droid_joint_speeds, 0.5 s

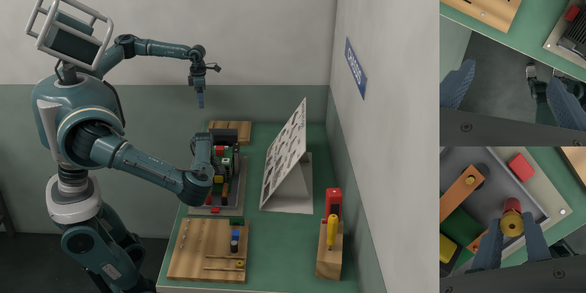R joints 63 35 -84 106 -114 86 126, 402 -113 54, 0 1 -100, -82 -57 0, 24. L joints 102 49 -105 84 -82 84 -160, 523 298 214, 0 0 -100, -24 -97 0, 84. Torso joints 449. Base. Camera 44 -1335 995, 28 81 -51, 94 -35 -4

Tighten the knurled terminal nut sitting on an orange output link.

[-0.10, -0.02, 0.12, -0.01, -0.05, 0.08, 0.88, 1.00, 0.00, 0.00, 0.00, 0.00, 0.00, 0.00, 0.00, 0.23, 0.000, 0.000, 0.000, 0.000]
